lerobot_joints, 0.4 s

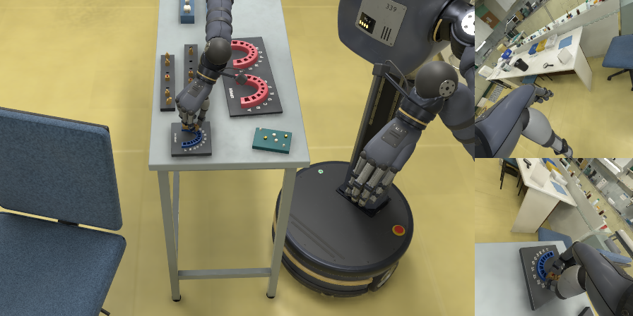R joints 35 59 -55 114 32 -59 50, 518 -257 43, 3 0 -100, 99 10 4, 4, tips 15 32 124, 16 58 125, 7 44 68, -10 41 61, -22 40 55. L joints 60 48 -24 112 56 -108 34, 534 298 334, 0 0 -100, -100 0 0, 96, tips 15 12 123, 21 -106 124, 4 -106 125, -13 -107 122, -28 -104 102. Torso joints 746. Base. Camera 1223 611 1178, -47 -46 -75, -73 69 3
{"right_j1.pos": 34.7, "right_j2.pos": 58.7, "right_j3.pos": -54.7, "right_j4.pos": 113.6, "right_j5.pos": 31.8, "right_j6.pos": -59.0, "right_j7.pos": 49.9, "right_grip.pos": 4, "right_thumb_x.pos": 15.0, "right_thumb_y.pos": 32.3, "right_thumb_z.pos": 124.1, "right_index_x.pos": 15.8, "right_index_y.pos": 57.8, "right_index_z.pos": 125.3, "right_middle_x.pos": 6.7, "right_middle_y.pos": 44.3, "right_middle_z.pos": 68.4, "right_ring_x.pos": -10.0, "right_ring_y.pos": 41.0, "right_ring_z.pos": 61.2, "right_little_x.pos": -21.6, "right_little_y.pos": 39.8, "right_little_z.pos": 55.0, "left_j1.pos": 59.6, "left_j2.pos": 48.4, "left_j3.pos": -23.8, "left_j4.pos": 112.4, "left_j5.pos": 55.6, "left_j6.pos": -107.6, "left_j7.pos": 34.1, "left_grip.pos": 100, "left_thumb_x.pos": 15.0, "left_thumb_y.pos": 12.0, "left_thumb_z.pos": 123.1, "left_index_x.pos": 21.1, "left_index_y.pos": -105.7, "left_index_z.pos": 124.2, "left_middle_x.pos": 4.0, "left_middle_y.pos": -106.2, "left_middle_z.pos": 125.3, "left_ring_x.pos": -12.6, "left_ring_y.pos": -106.9, "left_ring_z.pos": 121.5, "left_little_x.pos": -28.2, "left_little_y.pos": -104.4, "left_little_z.pos": 102.2, "t1.pos": 746.3, "forward.pos": 0.0, "left.pos": 0.0, "turn_left.pos": 0.0}

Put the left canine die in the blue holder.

{"right_j1.pos": 34.2, "right_j2.pos": 58.3, "right_j3.pos": -54.9, "right_j4.pos": 113.0, "right_j5.pos": 31.2, "right_j6.pos": -58.4, "right_j7.pos": 50.0, "right_grip.pos": 0, "right_thumb_x.pos": 16.0, "right_thumb_y.pos": 35.8, "right_thumb_z.pos": 123.2, "right_index_x.pos": 16.9, "right_index_y.pos": 54.0, "right_index_z.pos": 123.8, "right_middle_x.pos": 6.7, "right_middle_y.pos": 44.3, "right_middle_z.pos": 68.5, "right_ring_x.pos": -10.0, "right_ring_y.pos": 41.0, "right_ring_z.pos": 61.3, "right_little_x.pos": -20.6, "right_little_y.pos": 39.8, "right_little_z.pos": 54.3, "left_j1.pos": 59.6, "left_j2.pos": 48.4, "left_j3.pos": -23.8, "left_j4.pos": 112.4, "left_j5.pos": 55.6, "left_j6.pos": -107.6, "left_j7.pos": 34.1, "left_grip.pos": 100, "left_thumb_x.pos": 15.0, "left_thumb_y.pos": 12.0, "left_thumb_z.pos": 123.1, "left_index_x.pos": 21.1, "left_index_y.pos": -105.7, "left_index_z.pos": 124.2, "left_middle_x.pos": 4.0, "left_middle_y.pos": -106.2, "left_middle_z.pos": 125.3, "left_ring_x.pos": -12.6, "left_ring_y.pos": -106.9, "left_ring_z.pos": 121.5, "left_little_x.pos": -28.2, "left_little_y.pos": -104.4, "left_little_z.pos": 102.2, "t1.pos": 746.3, "forward.pos": 0.2, "left.pos": 0.0, "turn_left.pos": 0.0}
